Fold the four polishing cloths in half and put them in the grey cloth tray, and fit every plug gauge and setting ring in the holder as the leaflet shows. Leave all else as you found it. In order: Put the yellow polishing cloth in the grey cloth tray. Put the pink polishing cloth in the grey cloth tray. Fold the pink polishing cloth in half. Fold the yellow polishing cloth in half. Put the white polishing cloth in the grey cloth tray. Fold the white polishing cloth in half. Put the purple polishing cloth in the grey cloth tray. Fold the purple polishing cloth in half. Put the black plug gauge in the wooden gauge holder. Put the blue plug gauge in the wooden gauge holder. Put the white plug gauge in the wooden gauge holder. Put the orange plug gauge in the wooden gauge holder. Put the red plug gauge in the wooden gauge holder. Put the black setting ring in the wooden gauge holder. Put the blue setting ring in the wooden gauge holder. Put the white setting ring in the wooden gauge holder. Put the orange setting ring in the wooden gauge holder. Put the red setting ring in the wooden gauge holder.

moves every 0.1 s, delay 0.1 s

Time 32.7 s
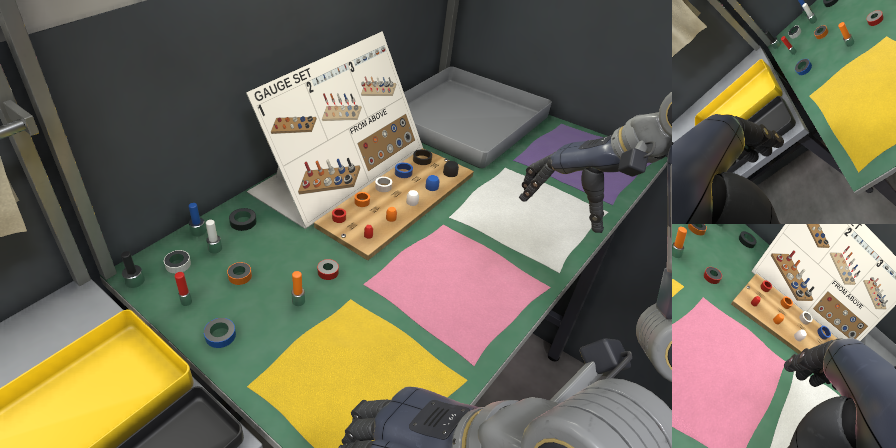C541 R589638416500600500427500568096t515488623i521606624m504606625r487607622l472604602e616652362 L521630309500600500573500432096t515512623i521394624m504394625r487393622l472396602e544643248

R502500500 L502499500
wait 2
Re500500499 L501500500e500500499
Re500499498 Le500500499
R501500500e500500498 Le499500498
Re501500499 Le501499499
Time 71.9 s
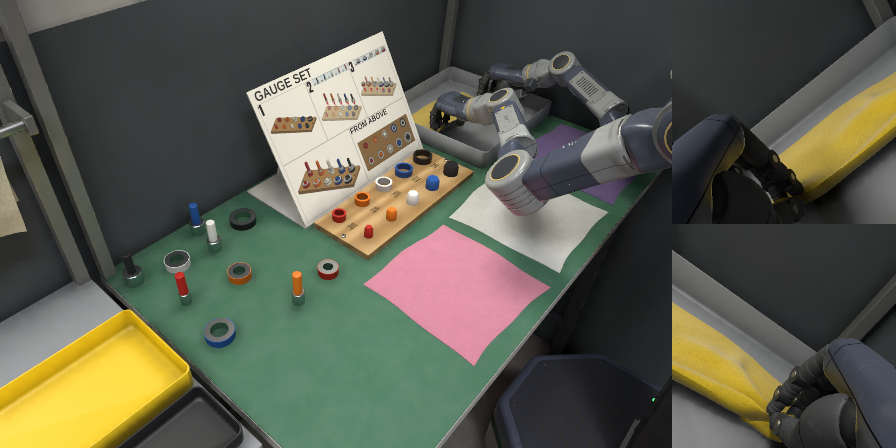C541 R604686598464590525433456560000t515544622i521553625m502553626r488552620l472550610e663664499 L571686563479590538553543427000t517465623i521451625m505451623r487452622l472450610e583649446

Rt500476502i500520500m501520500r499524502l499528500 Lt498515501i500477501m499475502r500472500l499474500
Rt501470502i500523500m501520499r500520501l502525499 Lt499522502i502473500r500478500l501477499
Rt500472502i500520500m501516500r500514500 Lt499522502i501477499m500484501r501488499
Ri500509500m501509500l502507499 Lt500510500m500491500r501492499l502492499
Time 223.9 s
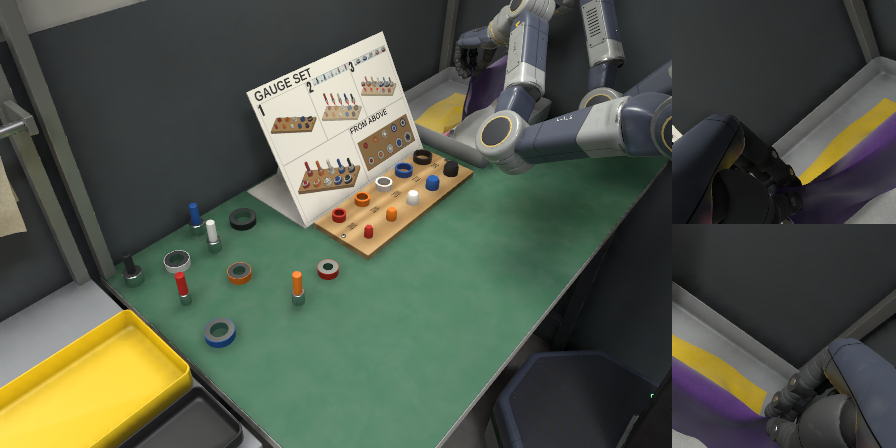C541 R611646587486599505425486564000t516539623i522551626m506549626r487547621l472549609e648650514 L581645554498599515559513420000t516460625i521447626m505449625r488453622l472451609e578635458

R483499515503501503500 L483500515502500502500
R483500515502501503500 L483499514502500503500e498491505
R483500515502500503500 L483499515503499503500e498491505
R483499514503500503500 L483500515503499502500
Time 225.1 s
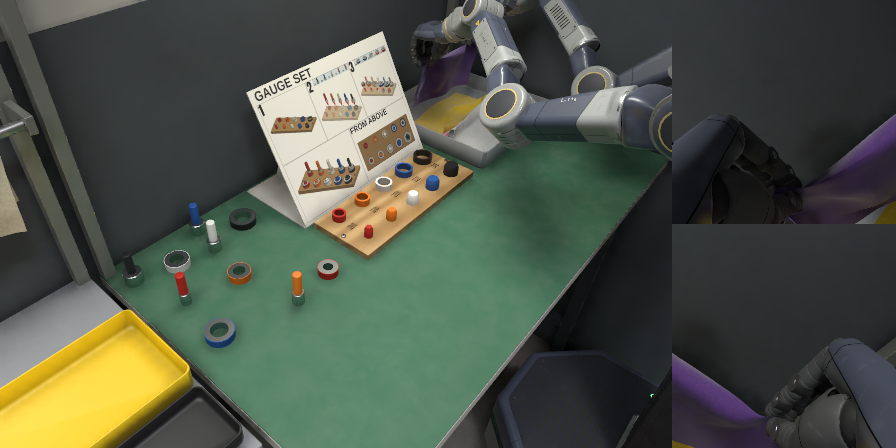C541 R586650609476596515427472563000t516539623i522551626m506549626r487547621l472549609e644642522 L556649577487596525557527422000t516460625i521447626m505449625r488453622l472451609e581626466

R485509512503500503500 L485509513503500503500
R486511512503500503500 L485510512503500503500
R489514510503500503500 L487514510
R492519506 L491518507502500502500
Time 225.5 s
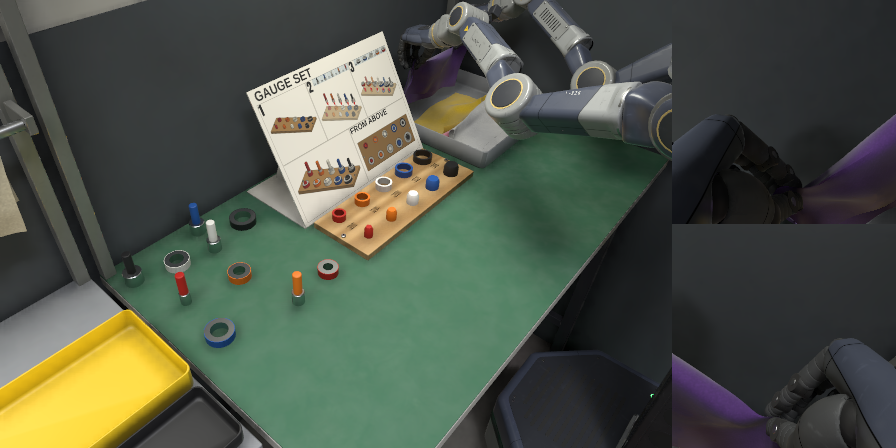C541 R581654614472594518428467562000t516539623i522551626m506549626r487547621l472549609e644641524 L550654582484595528556532423000t516460625i521447626m505449625r488453622l472451609e583623469

R496522502 L496521503
R500522499 L499523498
R505521495 L504522495
R509520491 L508521492
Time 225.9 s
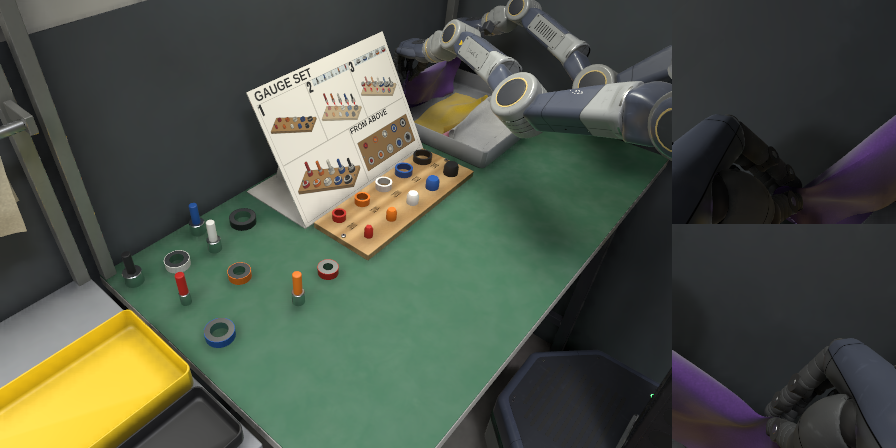C541 R580665615472594519428466561000t516539623i522551626m506549626r487547621l472549609e647644524 L549665584483594529555533423000t516460625i521447626m505449625r488453622l472451609e586625471

R511518489 L511519488501499500500
R513516487501500501500 L513517486e495517486
R514515486 L514515485501500501500
R515514485501500501500e508515484 L515514485
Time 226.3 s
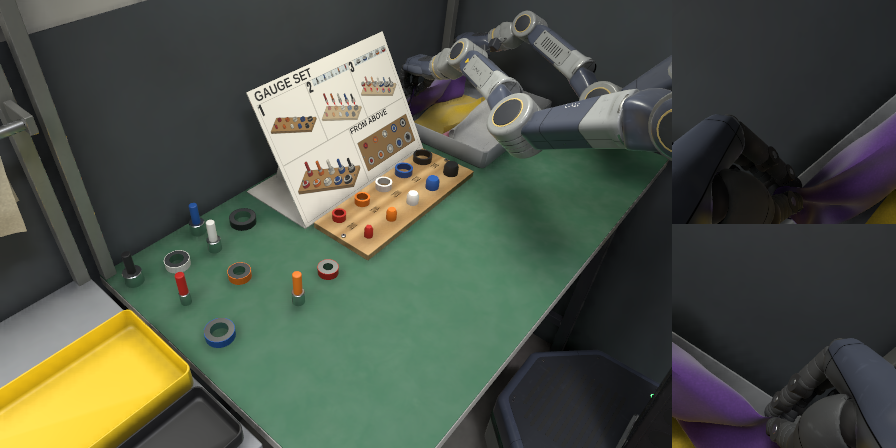C541 R585673611471594520429465561000t516539623i522551626m506549626r487547621l472549609e651652518 L554673579482594530555535424000t516460625i521447626m505449625r488453622l472451609e584634464

R515513485501500502500 L516514485501500501500
R516512485502500502500 L516513485502500502500
R516512485502500502500 L517512484502500502500
R516511485502500502500 L516511484502500502500t504461478
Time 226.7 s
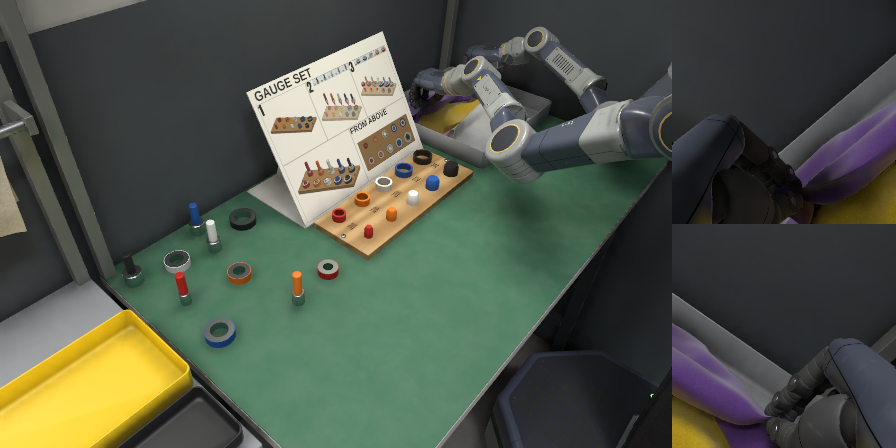C541 R591678605468592522430462560000t516539623i522551626m506549626r487547621l472549609e655657512 L560678574480593532555538425000t516460625i521447626m505449625r488453622l472451609e584641459

R515509486502500502500 L515510486502500502500
R513507487501500502500 L513508487501500502500
R510506490501500501500 L511505490501500501500
R507504493501500501500 L507503493501500501500
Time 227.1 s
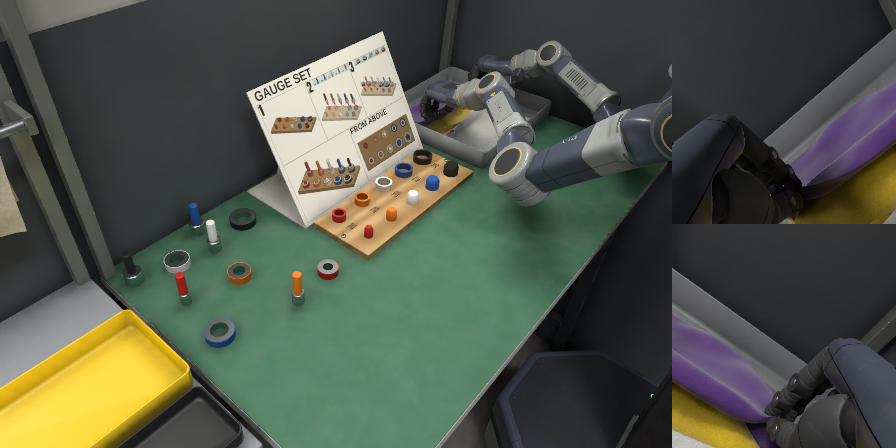C541 R597682599466591524431458559000t516539623i522551626m506549626r487547621l472549609e664664504 L566682568477591534553541426000t516460625i521447626m505449625r488453622l472451609e586649451

R504501496 L503502496
hold
L501499499
L501499499
hold
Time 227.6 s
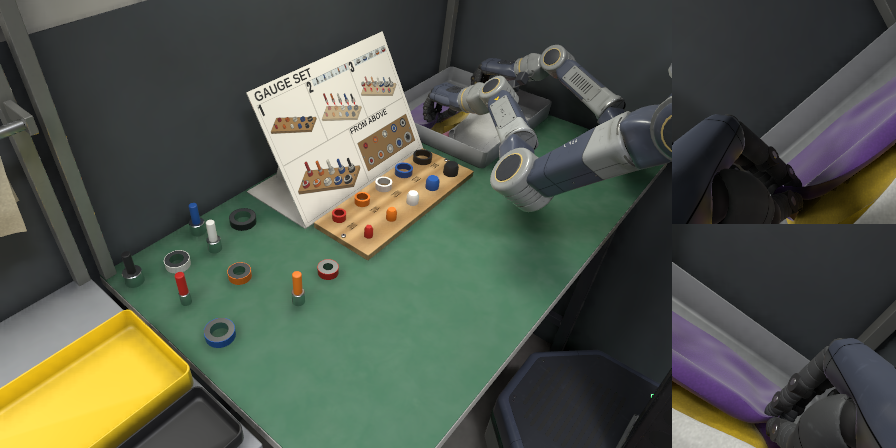C541 R598683599465590525431458559000t516539623i522551626m506549626r487547621l472549609e665665503 L567683567477591535553542426000t516460625i521447626m505449625r488453622l472451609e587650450

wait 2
L501499498500500499500
L502499497499500499500
L503499497499500499500
L504499497499500499500
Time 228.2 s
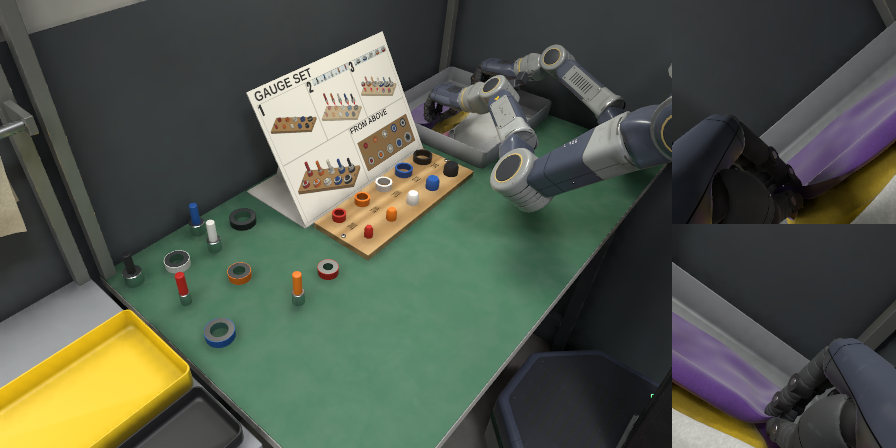C541 R598683599465590525431458559000t516539623i522551626m506549626r487547621l472549609e665665503 L567683566478591534554540426000t516460625i521447626m505449625r488453622l472451609e587650450

L504499496499500498500
L504499496498500498500
L503499496
L504499496499500499500
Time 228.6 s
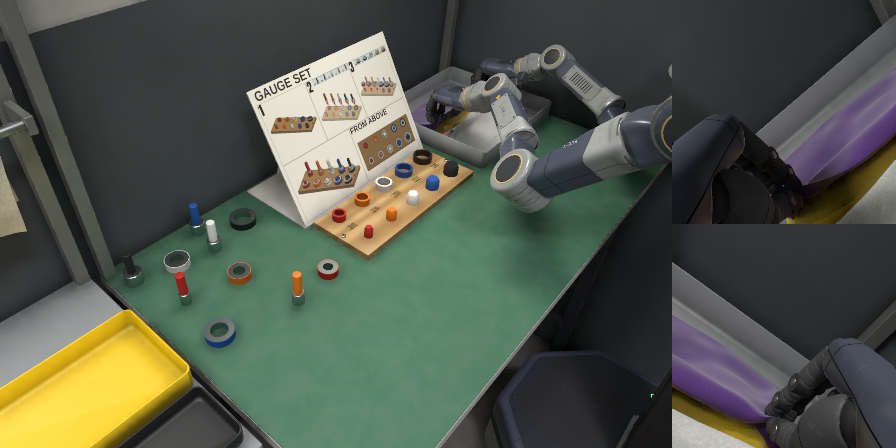C541 R598683599465590525431458559000t516539623i522551626m506549626r487547621l472549609e665665503 L569683565480593532555537425000t516460625i521447626m505449625r488453622l472451609e586650450

L504499495498500498500
L503499496e496497500
L503498497499500499500
L502499497499500499500
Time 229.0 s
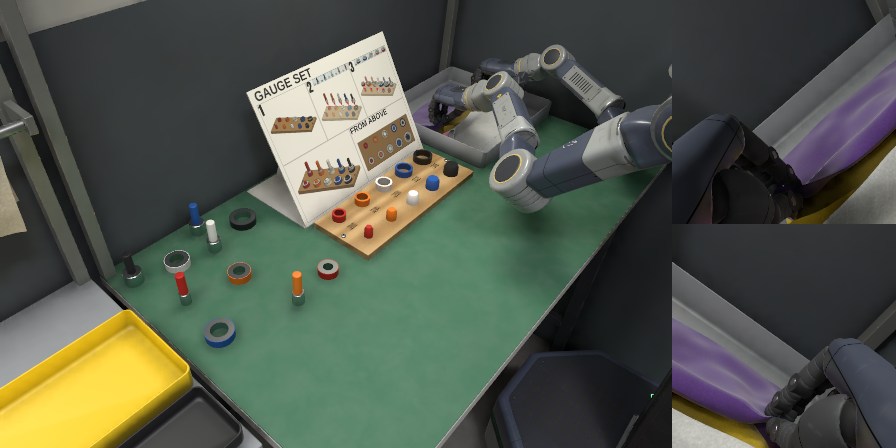C541 R598683599465590525431458559000t516539623i522551626m506549626r487547621l472549609e665665503 L571683564482594530555535424000t516460625i521447626m505449625r488453622l472451609e586650450

L502499497
L501499498500500499500
hold
hold
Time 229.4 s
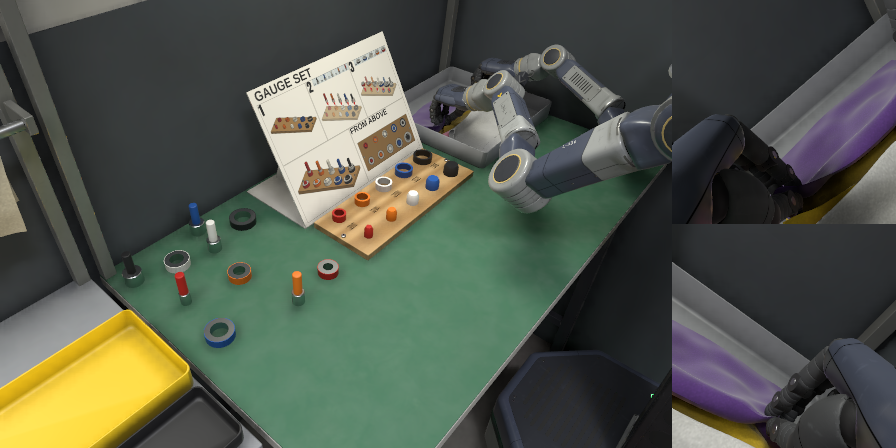C541 R598683599465590525431458559000t516539623i522551626m506549626r487547621l472549609e665665503 L571682563483594529556533424000t516460625i521447626m505449625r488453622l472451609e585650449

hold
L500500499
L500500500501500501500
L499500500501500502500
L499501500501500502500
L499501501502500502500
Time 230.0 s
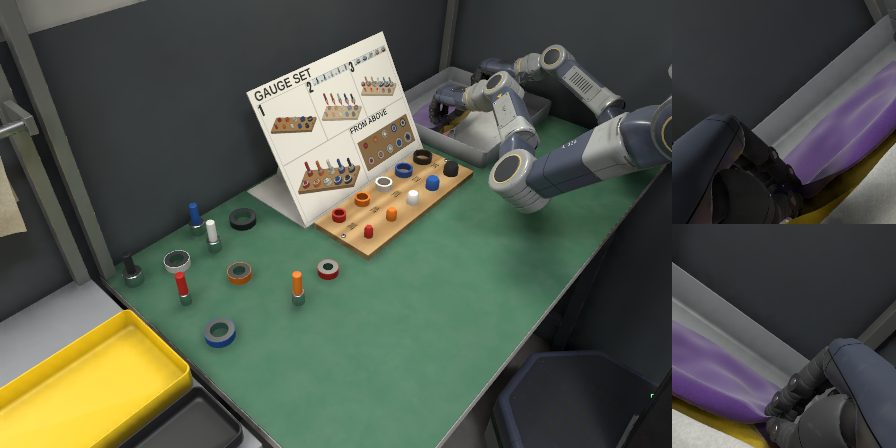C541 R598683599465590525431458559000t516539623i522551626m506549626r487547621l472549609e665665503 L571683564482594530555535424000t516460625i521447626m505449625r488453622l472451609e586650449

L499501501
L498500501502500501500
L498500501502500502500
L498500500502500502500
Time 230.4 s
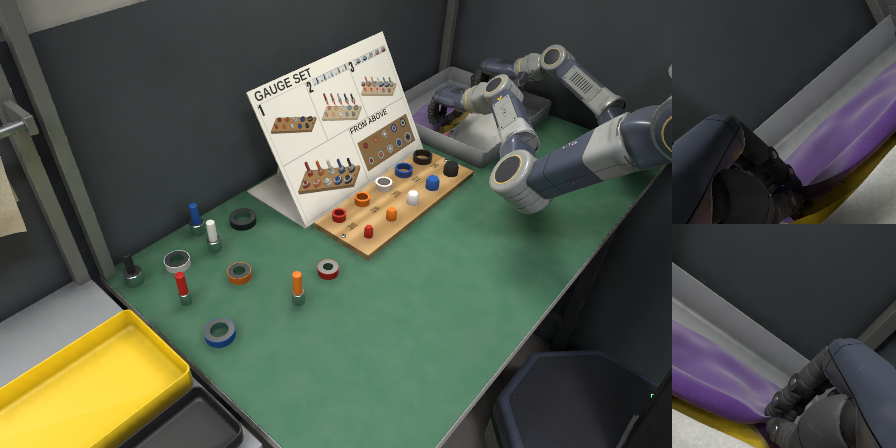C541 R598683599465590525431458559000t516539623i522551626m506549626r487547621l472549609e665665503 L570683565480593532554538425000t516460625i521447626m505449625r488453622l472451609e586651449

L499501500502500502500
L498501500501500502500
L499502501501500502500
L498502501502500502500
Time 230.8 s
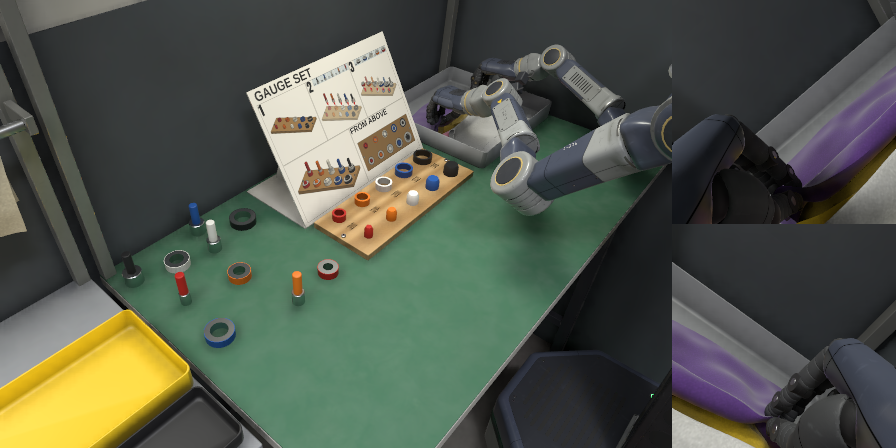C541 R598683599465590525431458559000t516539623i522551626m506549626r487547621l472549609e665665503 L569684565477591534553541426000t516459625i521447626m505449625r488453622l472451609e587651449

L499503501502500502500
L498503501
L499503501501500501500
L499503501502500501500
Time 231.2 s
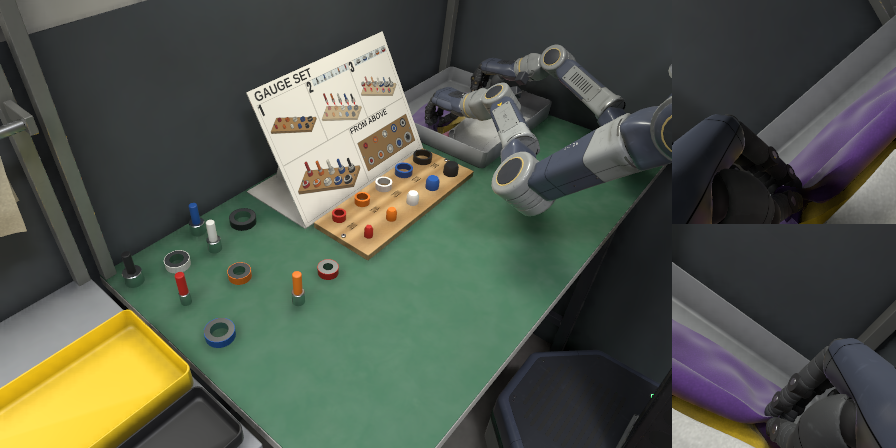C541 R598683599465590525431458559000t516539623i522551626m506549626r487547621l472549609e665665503 L568685566475590536552544427000t516459625i521447626m505449625r488453622l472451609e587651449

L499502500502500501500
L499501499501500501500
hold
hold
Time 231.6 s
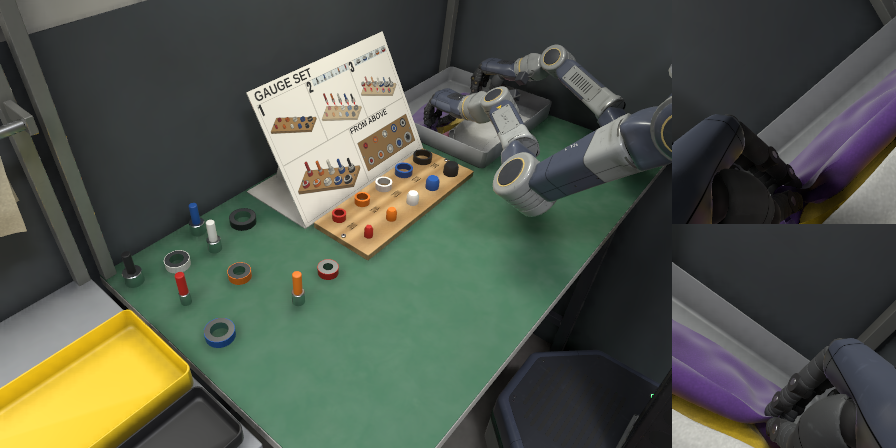C541 R598683599465590525431458559000t516539623i522551626m506549626r487547621l472549609e665665503 L567686567474589538551546428000t516459624i521446626m505449625r488453622l472451609e588652449

L500500499
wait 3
L501498498
L503496497499500499500
L504494496498500498500
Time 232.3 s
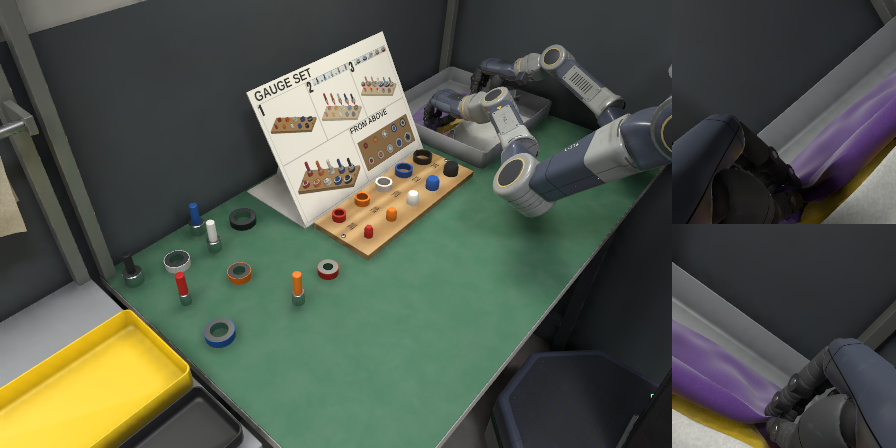C541 R598683599465590525431458559000t516539623i522551626m506549626r487547621l472549609e665665503 L568686566474589537552545427000t516459624i521446626m505449625r488453622l472451609e588652449

L505492495
L505493494499500499500
L506494494498500498500
L505494495
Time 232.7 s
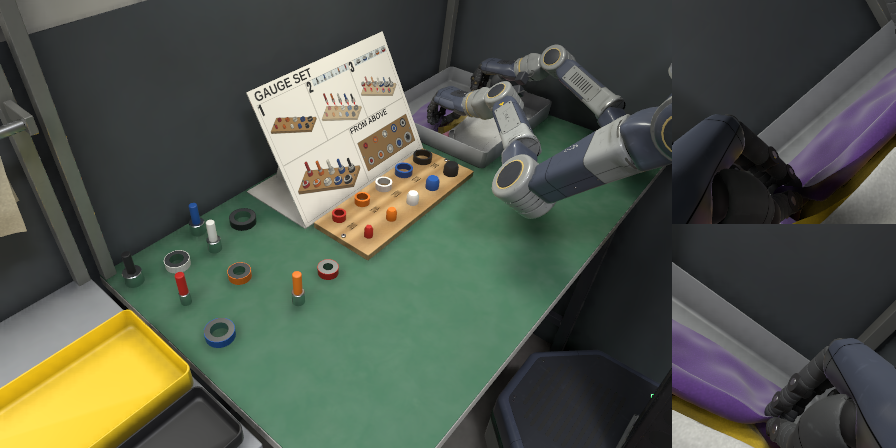C541 R598683599465590525431458559000t516539623i522551626m506549626r487547621l472549609e665665503 L570683564477591535553542426000t516459624i521446626m505449625r488453622l472451609e587652448

L503495496
hold
L501499499
hold
hold
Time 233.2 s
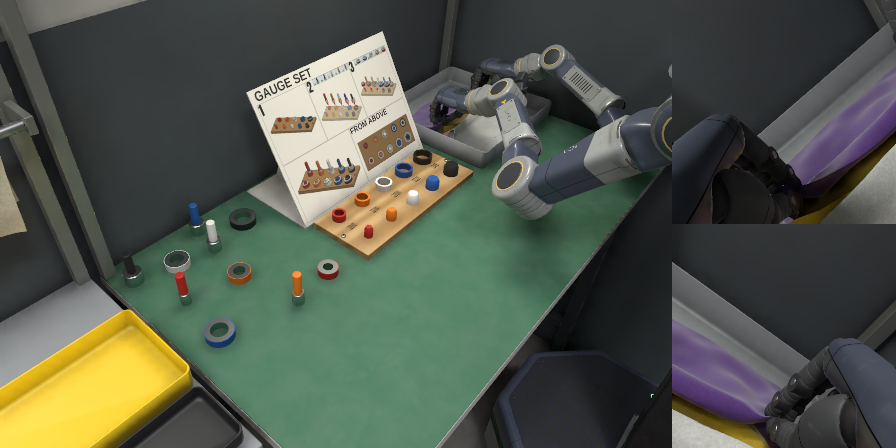C541 R598683599465590525431458559000t516539623i522551626m506549626r487547621l472549609e665665503 L571682564477591534553542426000t516459624i521446626m505449625r488453622l472451609e587652448

hold
R500498499t504531484i497480490m499490494r500502501l500501500 L501498499t504464481i498522490m500508496r500499500l499498500
R500497499t502514494i498495497m498503498r500509501l498510501 L501497499t501484492i499505497m499497499r499489501l498492501
R501496499t500490501i499515501m498514500r499519501l499522501 L501496498t499510499i500488499m499485500r499480501l498480501
R502495498t499480502i499520500m499523500r500520500l500524500 L501495498t499521500i500481499m500479501r500477501l501475500
R502492497t500476502i500520500m499521500r501519499l502516499 L502493497t499526501i500480499m500482500r501486499
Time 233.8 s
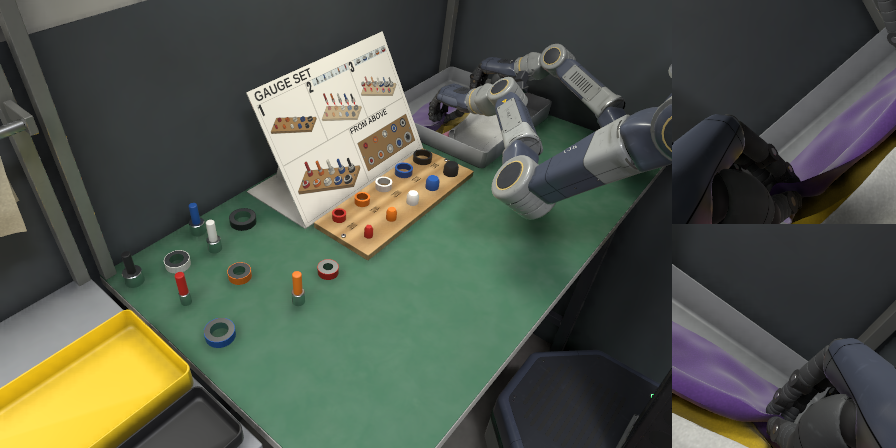C541 R598682599465590525431457559004t515538623i521557626m505557625r487560622l470564611e665665503 L571681564477591535553542426004t516460623i521441626m504441625r487439623l470438611e587652448

R503490497499500499500t500485501i500514499m499513500r501511499l502507499 L503490496499500499500t500517501i500488500m500488500r501491499l502492499
R504490496498499498500t500495500i500506499l501503499 L505489495498500498500t500505500m500495500r500495499l501497499
R504489495497499497500 L506489494498499497500
R505489495497500496500t500501500 L506490494497499496500i500501500
